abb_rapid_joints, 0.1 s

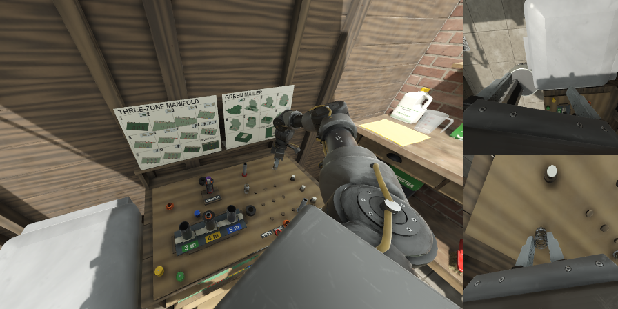R joints 91 66 -124 59 -61 17 -124, 446 -693 79, 0 0 -100, -52 85 0, 26. L joints 140 46 -132 121 -71 27 -150, 441 352 346, 0 0 -100, 80 -60 0, 110. Torso joints 820. Base. Camera 115 -57 696, 58 -51 -64, -66 -75 0
T_ROB_R: MoveAbsJ [91.0,66.2,-124.2,58.9,-60.6,16.6,-124.4], vmax, fine, tool0;
T_ROB_R: g_MoveTo 25.7;
T_ROB_L: MoveAbsJ [140.4,46.0,-132.2,120.8,-70.9,26.7,-150.2], vmax, fine, tool0;
T_ROB_L: g_MoveTo 110.0;
Set_torso [819.9];
Set_base [0.0,0.0,0.0];

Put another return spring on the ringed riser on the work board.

T_ROB_R: MoveAbsJ [96.0,65.8,-123.2,63.8,-66.0,14.2,-123.3], vmax, fine, tool0;
T_ROB_R: g_MoveTo 21.1;
T_ROB_L: MoveAbsJ [140.3,46.0,-132.2,120.6,-70.9,26.7,-150.4], vmax, fine, tool0;
